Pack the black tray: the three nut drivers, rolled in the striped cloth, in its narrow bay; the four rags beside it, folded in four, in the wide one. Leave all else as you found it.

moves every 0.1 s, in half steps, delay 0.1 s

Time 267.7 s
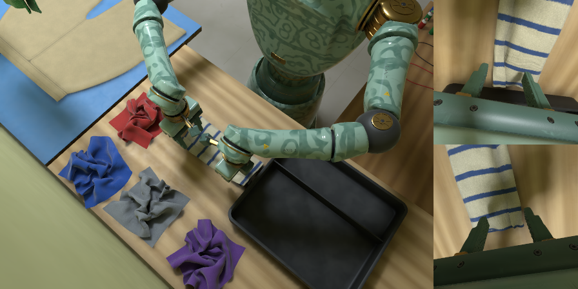C566 R489722356524596489436507423074e460665433 L520720333501600508564493576071e591655329

R537496516475502482512e467524551 L508498540498498510511
R534494516477502485500 L507498539498500507500
R531494515480502485504 L506498535498500507504
R523496512486502486500 L503498526500500506500
R515496506491500492500 L503498516500500503500
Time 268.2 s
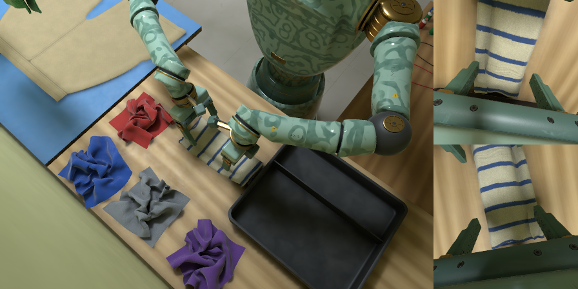C566 R498721360537588470435501424090e454672445 L521720342494600506564500577086e595655327

R508498504495500497500 L502498509
hold
hold
L500500500
hold
hold
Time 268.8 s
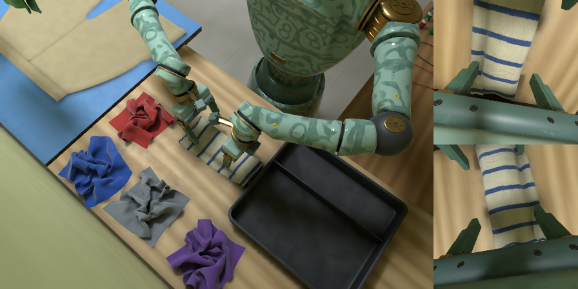C566 R499721360538586468435500424090e453673446 L521720343493600506564500577086e595655327

R501504502 L501504502
R503508500500500500496 L501508502500500500497
R506512500 L501514502
R506516500500500500497 L501516502
R504516502 L501516502
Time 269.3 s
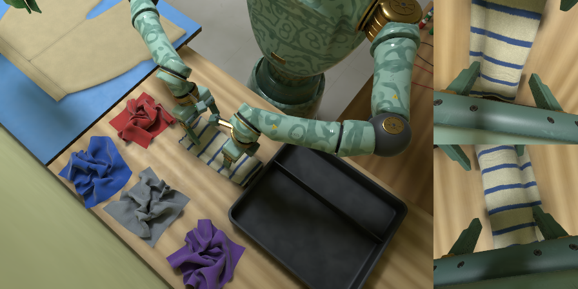C566 R500723360538587468435500424083e454674446 L521722343493600506564500577083e595656327

R504514502 L501516502
R503510500 L501512502
R501506502 L501506502500502500497
R501502502 L501502502
hold
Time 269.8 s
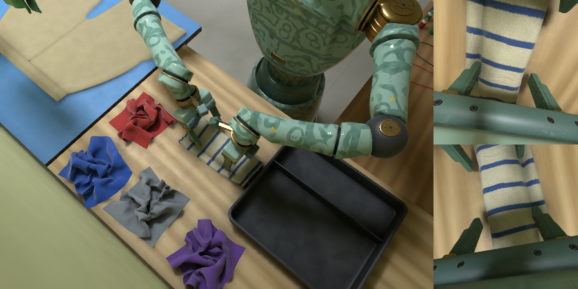C566 R500727360538587468436500424083e454676446 L521726343493600506565500576080e595658327

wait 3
R501500502 L501500502
R501502502 L503502500
R500504500 L503506500
R502506499 L500508500
R503508500 L498508501498498501500
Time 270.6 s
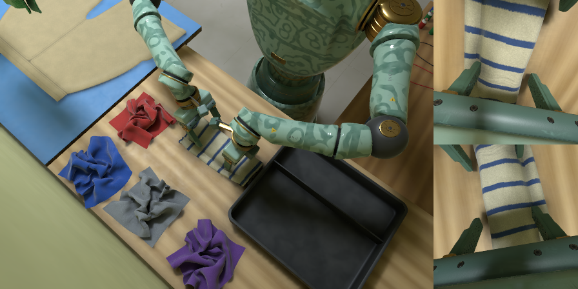C566 R501727360538587468435500424083e455676446 L522727343494600506565500576080e595659327

R501508502 L501508502
R500508500 L501508502500500500500
R502508499 L500506500
L500504500
R501502502 L501504502
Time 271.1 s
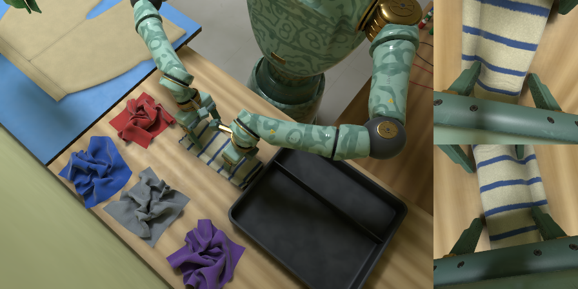C566 R501730360538587468435500424083e455678445 L521729343493600506564500577080e595661328

R501502502
hold
hold
hold
R500498500501498502497 L500498500500500500497
R500496500
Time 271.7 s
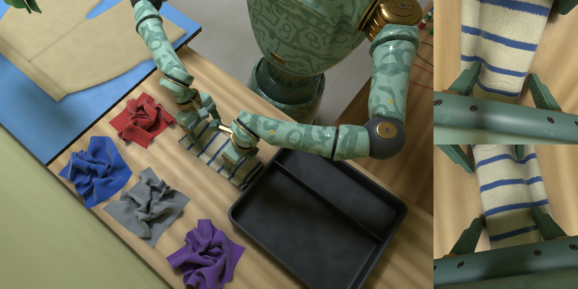C566 R501730360538587468436500423083e455678446 L522730344493600506564500577080e595661328

R502496499498500501497
L500500500500500500497
R501500502500500500497
hold
R500500500500500500497
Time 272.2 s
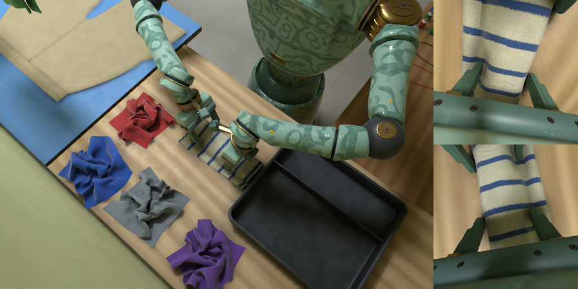C566 R501730360538587468436500423074e455678445 L521730343493600506564500577074e595661328

hold
R501498502500500500497
R501498502
hold
R500498500500500500497 L500498500500500500497
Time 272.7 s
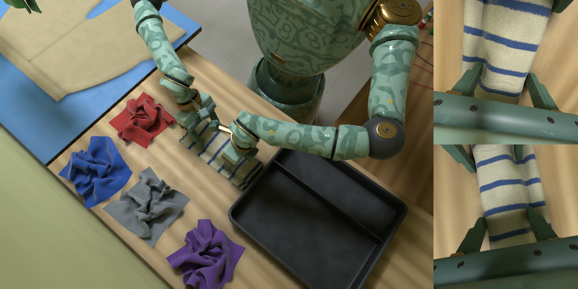C566 R501730360538587468436500423068e455678445 L521730343493600506564500577074e595661328

hold
R500498500500500500497 L500498500500500500497
hold
hold
R501500502500500500497 L501500502500500500497
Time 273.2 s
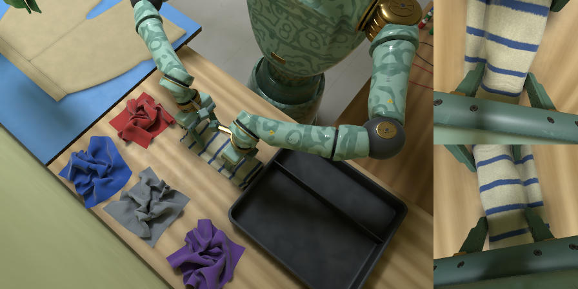C566 R501730360538587468436500423062e455678445 L521730343493600506564500577067e595661328

R500500500
R500500500500500500497
L500498500
hold
hold
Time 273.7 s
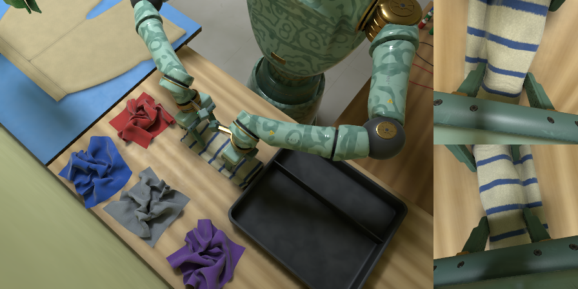C566 R501730360538587468436500423056e456678445 L521730343493600506564500577064e595661328

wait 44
R500498500500500500497 L501500502500500500497
R500498500500500500496 L500500500500500500509
L500498500500500500497
R500498500500500500497
hold
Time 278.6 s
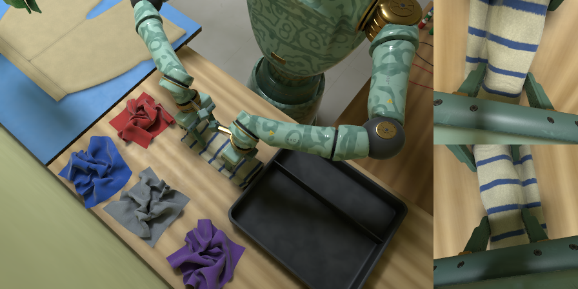C566 R500730360538587468436500423052e456678445 L521730343493600506564500577059e595661328

hold
R501500502
hold
hold
hold
R500502500499500498497 L503500500500500500497
